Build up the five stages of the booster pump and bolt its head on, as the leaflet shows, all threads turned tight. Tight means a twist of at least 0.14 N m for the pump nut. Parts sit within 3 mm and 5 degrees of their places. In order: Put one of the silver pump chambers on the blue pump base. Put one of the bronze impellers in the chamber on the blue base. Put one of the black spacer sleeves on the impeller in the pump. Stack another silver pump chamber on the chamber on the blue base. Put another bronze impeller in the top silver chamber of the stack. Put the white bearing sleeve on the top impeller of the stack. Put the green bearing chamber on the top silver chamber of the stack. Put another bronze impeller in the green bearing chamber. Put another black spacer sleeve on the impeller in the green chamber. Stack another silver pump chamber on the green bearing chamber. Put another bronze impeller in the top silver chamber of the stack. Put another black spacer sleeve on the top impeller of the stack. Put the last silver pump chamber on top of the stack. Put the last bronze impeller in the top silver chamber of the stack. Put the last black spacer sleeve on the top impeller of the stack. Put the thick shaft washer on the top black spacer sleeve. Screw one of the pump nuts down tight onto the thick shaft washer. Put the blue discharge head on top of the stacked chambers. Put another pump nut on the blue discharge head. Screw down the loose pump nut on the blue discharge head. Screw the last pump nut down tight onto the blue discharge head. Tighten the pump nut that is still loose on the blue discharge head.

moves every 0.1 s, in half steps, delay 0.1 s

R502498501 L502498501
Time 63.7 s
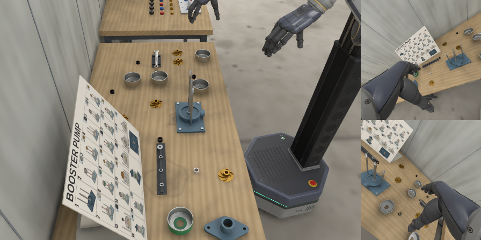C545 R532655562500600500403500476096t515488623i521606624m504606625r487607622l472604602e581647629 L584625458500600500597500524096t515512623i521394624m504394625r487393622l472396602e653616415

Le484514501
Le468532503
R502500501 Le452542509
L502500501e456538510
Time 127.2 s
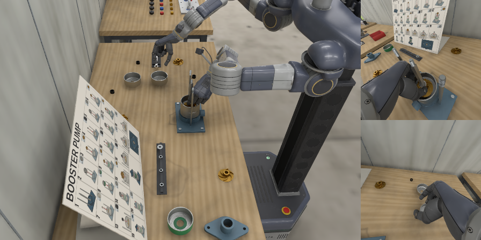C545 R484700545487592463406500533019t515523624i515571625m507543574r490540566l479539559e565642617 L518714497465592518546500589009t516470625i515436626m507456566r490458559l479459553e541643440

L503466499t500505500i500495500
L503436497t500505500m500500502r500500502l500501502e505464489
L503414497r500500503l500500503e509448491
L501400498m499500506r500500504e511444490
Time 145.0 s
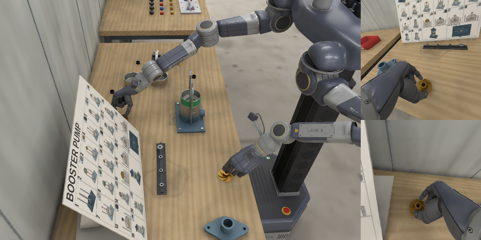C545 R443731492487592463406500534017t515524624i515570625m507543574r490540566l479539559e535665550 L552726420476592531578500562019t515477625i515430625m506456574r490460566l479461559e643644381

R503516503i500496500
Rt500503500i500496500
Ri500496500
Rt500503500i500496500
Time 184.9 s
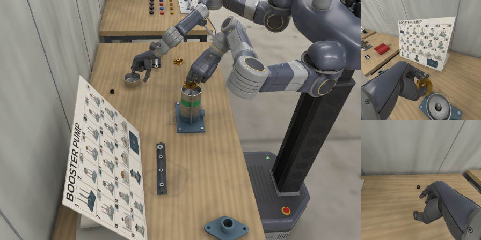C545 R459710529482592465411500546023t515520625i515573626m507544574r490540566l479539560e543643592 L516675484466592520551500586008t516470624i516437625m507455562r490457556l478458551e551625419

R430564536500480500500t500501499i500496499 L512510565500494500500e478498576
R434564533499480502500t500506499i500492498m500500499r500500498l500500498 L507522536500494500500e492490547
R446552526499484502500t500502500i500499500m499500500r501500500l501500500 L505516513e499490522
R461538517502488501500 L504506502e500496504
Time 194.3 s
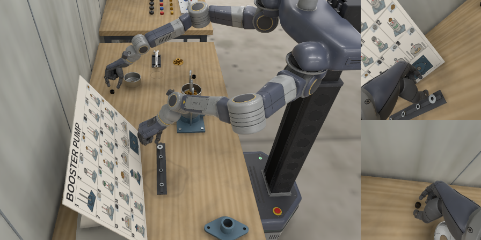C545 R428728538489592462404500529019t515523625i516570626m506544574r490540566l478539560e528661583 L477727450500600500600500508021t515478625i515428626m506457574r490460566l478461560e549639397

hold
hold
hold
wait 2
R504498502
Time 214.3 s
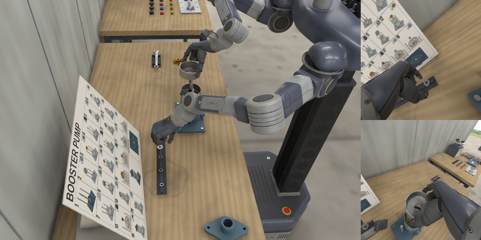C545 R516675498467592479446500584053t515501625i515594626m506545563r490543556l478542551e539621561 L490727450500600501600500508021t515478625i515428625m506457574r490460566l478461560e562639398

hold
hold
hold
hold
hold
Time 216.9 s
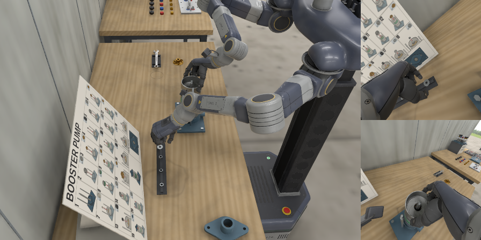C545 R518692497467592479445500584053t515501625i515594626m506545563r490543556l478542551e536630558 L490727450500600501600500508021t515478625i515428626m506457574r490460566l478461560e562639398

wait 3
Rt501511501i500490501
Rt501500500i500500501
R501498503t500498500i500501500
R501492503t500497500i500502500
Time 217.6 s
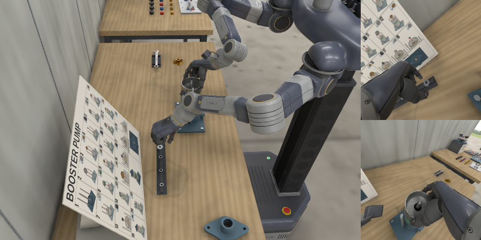C545 R518693497467592478445500583054t515500625i515594626m506545563r490543556l478542551e536631558 L490727450500600501600500508021t515478625i515428626m506457574r490460566l478461560e562639398

R502468501e505480504
R501442507i500502500e510464511
R500438533t500498500m500499503r500499502l500499501e513466539
R497452565t500498500i500501500m500499506r500499504l501497503e518470570
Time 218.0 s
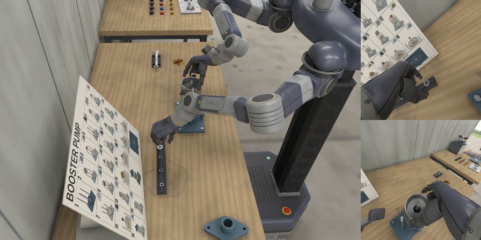C545 R517686497467592478445500584059t515497625i515597626m506545563r490543556l478542551e537627559 L490727450500600501600500508021t515478625i515428626m506457574r490460566l478461560e562639398

R492474589500502500500t500498500i500501500l500499504e523480592
R490494603m500500506r500499506l501499503e530492602
R490508608t500499500i500501500m500500506l501500506e536506609
R492516604r500499505e539528611
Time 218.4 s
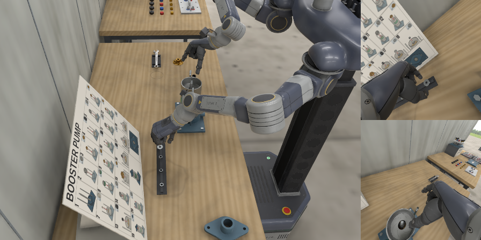C545 R516680515467592479446500584062t515495625i515599626m506543569r490541561l478540554e542622578 L490727450500600501600500508021t515478625i515428626m506457574r490460566l478461560e562639398

R492528602m500500503e545542602
R491536600t500503500i500499500l500500502e553548599
R491544595500502500500t500511500i500492500r500500501
R491552591
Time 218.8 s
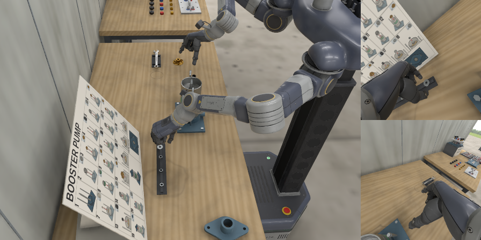C545 R513686538467592479446500584061t515495625i515598626m506543574r490540565l479539559e552630601 L490727450500600501600500508021t515478625i515428625m506457574r490460566l478461560e562639398

R494554590t500509500i500495499
R494554590t500509500i500494499e575520561
R492554589t500510499i500492499e574516550
R492554589500502500500t500509499i500490499e574520545
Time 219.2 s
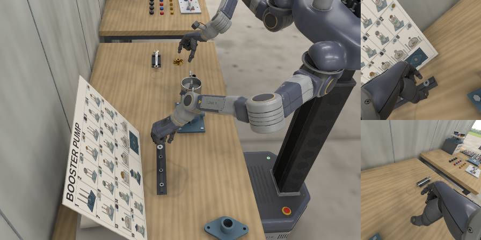C545 R511698558467592479446500584045t515507625i515589626m506543574r490540566l478539560e568637617 L490727450500600501600500508021t515478625i515428626m506457574r490460566l478461560e562639398

R492554589t500509500i500489500e571520537
R493554591t500509500i500488500e565520526
R494554590t500503500i500495500r500500499l500500499e562522522
R492554589t500499500i500498500r501500500e552520515
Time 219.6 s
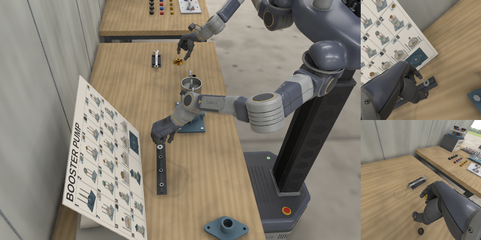C545 R509708575467592479447501585029t515517624i515578625m506543574r490540566l478539560e585641626 L490727450500600500600500508021t515478625i515428625m506457574r490460566l478461560e562639398

R493552587t500502500i500498500r501500500e545516512
R493550583500502500500t500507499i501492499m500500499r500500499e534522507
R496540566t500503500i500497500m500500501r499500500l501500501e522520504
R498528547t500505499i500495499m500501500l501500500e513514501
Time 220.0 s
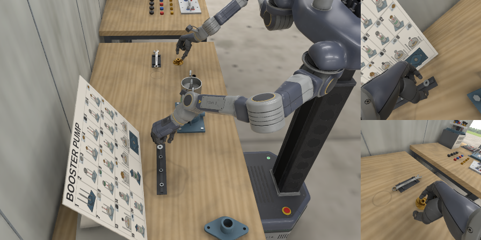C545 R507722597467592479447501585021t515521624i515571625m506543574r491540566l478539559e596645629 L490727450500600500600500508021t515478625i515428626m506457574r490460566l478461560e562639398

R500512524t499499500i499502500m500500501r500500501e505508503
R502504505e498504499
Rt500498501e494496499
hold
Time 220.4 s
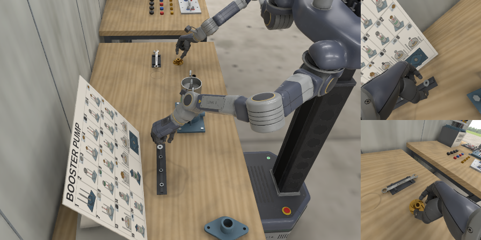C545 R506726604467592479447501585018t515524624i515570625m506543574r490540566l479539559e598647629 L490727450500600500600500508021t515478625i515428626m506457574r490460566l478461560e562639398

hold
hold
hold
R502496496
hold
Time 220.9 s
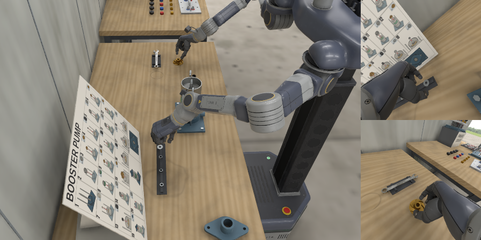C545 R506726604467592479447501585019t515522625i515570625m506543575r490540566l479539559e598646629 L490727450500600500600500508021t515478625i515428625m506457574r490460566l478461560e562639398

hold
R501498498
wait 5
R497516505502504501500
R494532513502508501500t500506500i500498501
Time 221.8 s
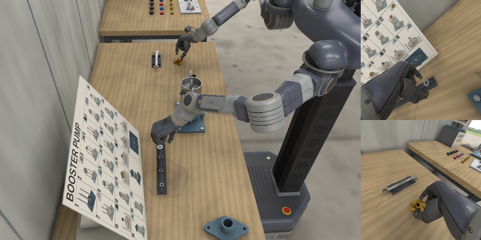C545 R506726603467592479447501585019t515522625i515570625m506543575r490540566l479539559e597646629 L490727450500600500600500508021t515478625i515428626m506457574r490460566l478461560e562639398

R496536509t500507500i500497501
R500530504i500496500
R502516501t500506500i500494500
R503504499t500505500i500494500
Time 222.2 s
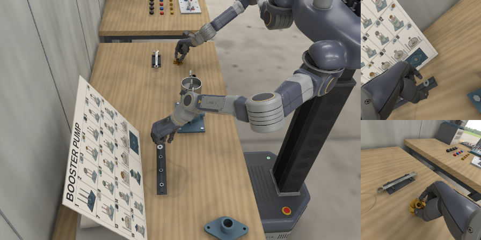C545 R505733605466592481450500587012t515528625i515568626m506543574r490540566l479539559e596653629 L490727450500600500600500508021t515478625i515428625m506457574r490460566l478461560e562639398

Rt499500500i500495500
Rt500503499i501496499
Rt500508497i501492497m500500498r500500498l500500499
Rt501513496i502489496m500500497r500500497l500500497
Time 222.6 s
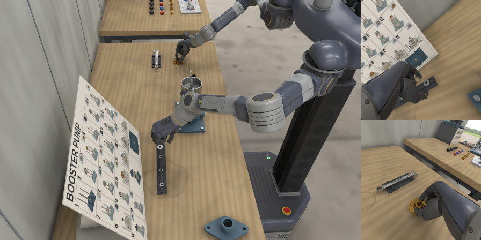C545 R505734605466592481450500587009t515530625i515565626m506543574r490540566l479539559e596654629 L490727450500600500600500508021t515478625i515428625m506457574r490460566l478461560e562639398

R501494498
R502470496t500512497m500500497r500500497e496478500
R501444487i501489497m500500497r500500497l501501498e495458502
R506434463m500500497l501501498e487456499 Le499502502
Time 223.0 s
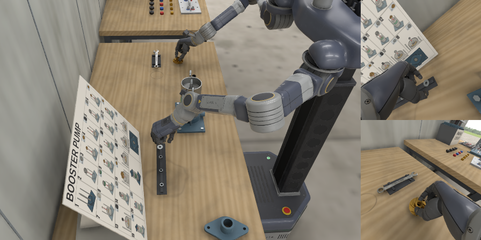C545 R505730605466592481450500587008t515531624i516564625m506543571r490540562l479539556e596652629 L490727450500600500600500508021t515478625i515428625m506457574r490460566l478461560e562639398

R510436434m500500497r500500497l501501498e479466497
R511440419500498500500m500500497l500500498e465476490
R512446413t502511497m500500497r500501497l500500498e455482488
R512448413500498500500e449486485
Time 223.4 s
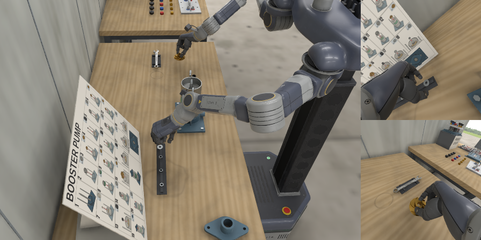C545 R507717591466592481450500586008t515531624i515564625m507544567r490540559l479540554e592644628 L490727450500600500600500508021t515478625i515428626m506457574r490460566l478461560e562639398

R511448415m500500497r500501498l500501498e441482479
R512450413500498500500e437486475
R512450413500496500500t501511497m500501498r499501498e435484470
R512450413e429484463
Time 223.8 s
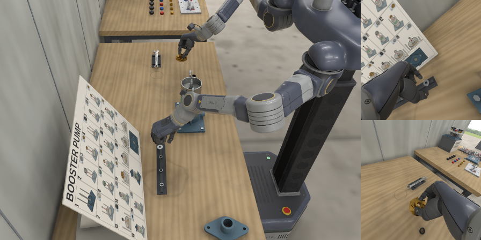C545 R509706571466592480449500586008t516531624i515564625m507544564r490541557l479541552e580640624 L490727450500600500600500508021t515478625i515428625m506457574r490460566l478461560e562639398

R512448413e427482458
R512448413500498500500e428480451
R512450413e428482442
R512450413500498500500e430482437
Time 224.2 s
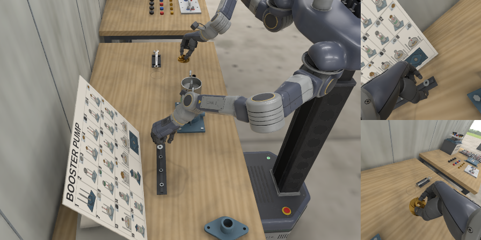C545 R511694552467592480447499585008t516531624i515564625m507545563r490542556l478541551e564636615 L490727450500600500600500508021t515478625i515428626m506457574r490460566l478461560e562639398

R513450414e435480430
R513448415500498500500e442480429
R511450415500496500500e453462421
R512454413e462448414
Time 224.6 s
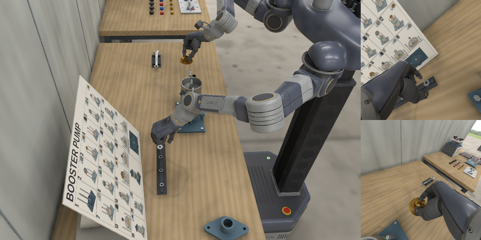C545 R513683533467592480446500584008t516531624i515564625m507545563r490542556l478541551e550632599 L490727450500600500600500508021t515478625i515428625m506457574r490460566l478461560e562639398

R513458409e465458413
R515468406498498499500e466482407
R513480405e469494404
R512492411500498500500e477498408
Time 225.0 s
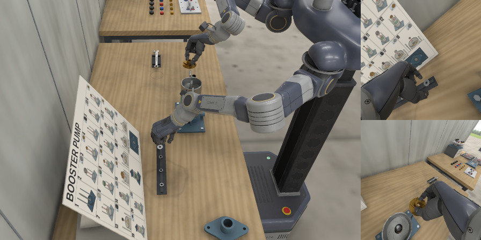C545 R516676513468592479445500583008t516531624i515564625m507545563r490542556l478541551e542623579 L490727450500600500600500508021t515478625i515428625m506457574r490460566l478461560e562639398

R511500419499498502500
R509512447
R505522474
R503516493500498500500
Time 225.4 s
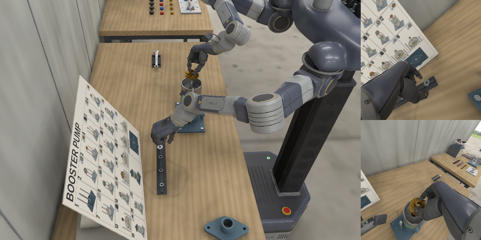C545 R518676498467592479444500583008t516531624i515564625m507545563r490542556l478541551e538624561 L490727450500600501600500508021t515478625i515428625m506457574r490460566l478461560e562639398

hold
hold
hold
hold
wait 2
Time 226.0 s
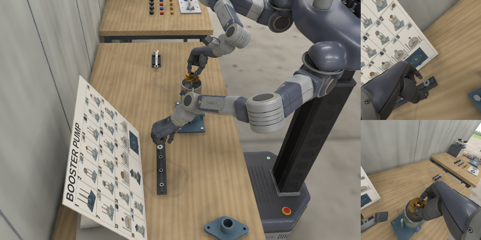C545 R518679497468592478444500583008t516531624i515564625m507545563r490542556l478541551e537625560 L490727450500600501600500508021t515478625i515428626m506457574r490460566l478461560e562639398

R502500505
hold
hold
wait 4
R502502501500488500500
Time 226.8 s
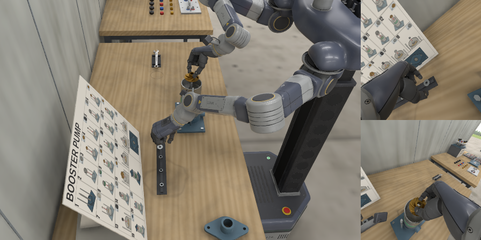C545 R518679497468592478444500583008t516531624i515564625m507545563r490542556l478541551e537626560 L490727450500600501600500508021t515478625i515428625m506457574r490460566l478461560e562639398

R502506501500478500500
R504514502498482499500
R504520502t500511497m500501499r500501500e498508508
R502524501e498506499
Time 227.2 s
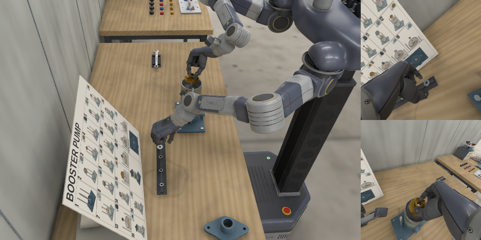C545 R518681497471592475435500576008t516531624i515564625m507545563r490542556l478541551e537626564 L490727450500600501600500508021t515478625i515428626m506457574r490460566l478461560e562639398

R502524501
R504524502
R503522503
hold
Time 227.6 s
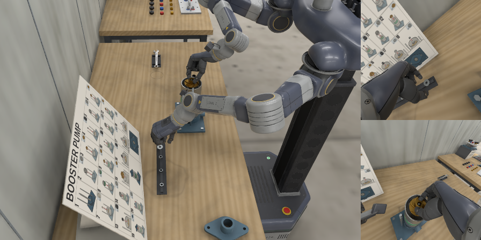C545 R518686497471592474435500576009t515531624i515564625m507545562r490542556l478541551e537629563 L490727450500600501600500508021t515478625i515428626m506457574r490460566l478461560e562639398

R502502501
hold
hold
R504504502499498502500
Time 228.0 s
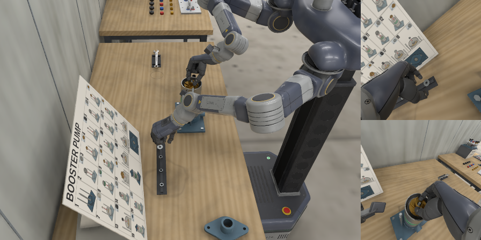C545 R518688497471592474435500576009t515531624i515564625m507545562r490543556l478541551e536630563 L490727450500600501600500508021t515478625i515428626m506457574r490460566l478461560e562639398

R504512502499494502500
R501516503500492500500
R501516503500492500500
R504516502500492500500
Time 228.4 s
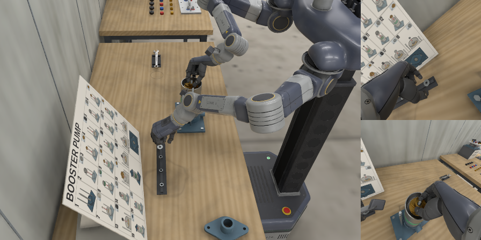C545 R518691497471592473432500573009t515531624i515564625m507545562r490543556l478541551e536631564 L490727450500600501600500508021t515478625i515428625m506457574r490460566l478461560e562639398

R502516501500492500500
R502516501500492500500
R502518501500494500500e500502504
R502520501501496498500
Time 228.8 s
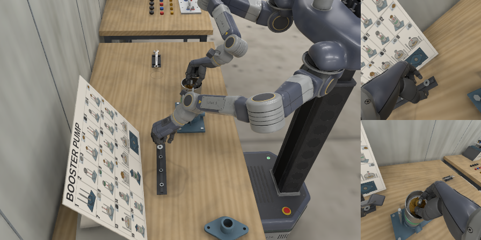C545 R518693497472592472428500569008t516532624i515564625m507545562r490543556l478541551e536632566 L490727450500600501600500508021t515478625i515428626m506457574r490460566l478461560e562639398

hold
hold
R500514500t500506499i501494499
R500510500t500501500i500500501
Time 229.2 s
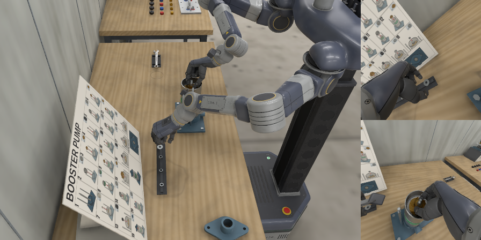C545 R518693497472592471426499568008t517531624i515564625m507545562r490543556l478541551e536631567 L490727450500600500600500508021t515478625i515428625m506457574r490460566l478461560e562639399

R502504501t500499500i500502500
R503494499t500497500i500504500
R503470499t500496500i500505500
R502440501t500501500i500499500e509470504
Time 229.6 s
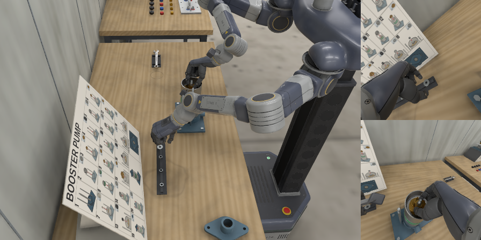C545 R518693497474592471426500568011t517529625i515566625m507545562r490543556l478541551e536631567 L490727450500600501600500508021t515478625i515428626m506457574r490460566l478461560e562639398

R504416502500504500500t499495500i500503500m500499504r500498502l500499502e513456506
R504410506500508500500i500502500m500498507r500499504l500499503e515454505
R506446529500514500500t498495500m500498507
R507494556500518500500m500499507r500499506l501499505
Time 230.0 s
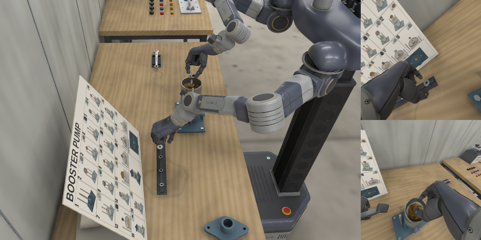C545 R518677497473592472428500570016t517525625i515569625m507544566r490541558l478540553e539623568 L490727450500600501600500508021t515478625i515428626m506457574r490460566l478461560e562639398

R508534574499518502500m500500505r500499505
R510556579500518500500m500500502r500499505l501499504e506522554
R511562580500518500500m499500502r500500502l500500502e509524553
R514562579500518500500r500500502l500500502e511528553
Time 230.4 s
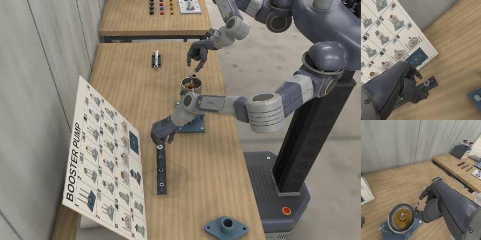C545 R519681512469592476439500579018t515523625i515570625m507543573r490540564l479539558e541625577 L490727450500600501600500508021t515478625i515428626m506457574r490460566l478461560e562639398

R512562578500516500500r500500501e515528553
R510564578500516500500m500501501e518526552
R512564578500518500500
R512562578500518500500
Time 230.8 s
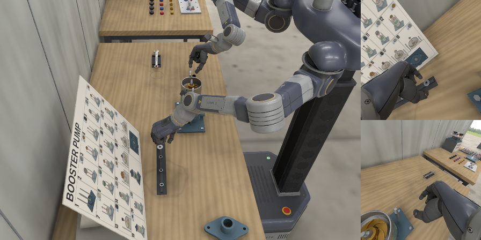C545 R521696529466592480449500586018t515523625i515570625m506543574r490540566l479539560e544631589 L490727450500600501600500508021t515478625i515428625m506457574r490460566l478461560e562639398

R510562578502516501500e524526548
R510562578502516501500e527522546
R512562578500518500500
R512562578500518500500e543554560
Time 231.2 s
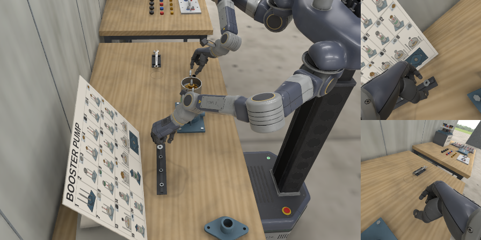C545 R523710547464592484460500592019t515523625i515570625m506544574r490540566l479539560e550637600 L490727450500600501600500508021t515478625i515428625m506457574r490460566l478461560e562639398

R510560578500516500500e558582566 Le497500503
R509558572500516500500e570588563
R509546557500514500500e563574545
R508532541502510501500e547548531
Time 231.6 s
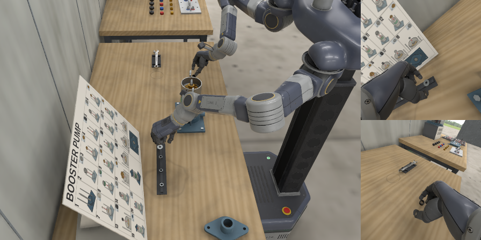C545 R525724564462592489473501596019t515523625i515570625m506544574r490540566l479539560e562652614 L490727450500600500600500508021t515478625i515428626m506457574r490460566l478461560e562639398

R503516521e523522513
Re505508503
hold
hold
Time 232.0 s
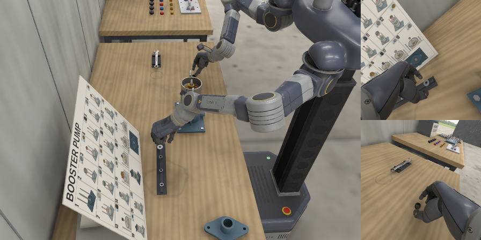C545 R526728570461592491477500597019t515523625i515570625m506544574r490540566l479539560e569659618 L490727450500600500600500508021t515478625i515428626m506457574r490460566l478461560e562639398

R503498499
hold
R503498497
hold
hold
